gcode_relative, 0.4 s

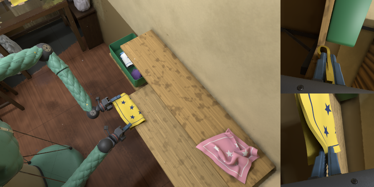R 730 -183 805, 92 22 -31, 30 8 95, 5. L 780 38 788, 100 0 0, 0 0 100, 7. Base. Camera 595 -554 2079, 23 37 -90, 84 -55 -2

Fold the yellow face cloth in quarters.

T1 G91 G1 X2.5 Y0.4 Z5.6 A0.0 B0.0 C0.0 S20.0
T2 G91 G1 X0.0 Y0.0 Z0.0 A0.0 B0.0 C0.0 S6.7
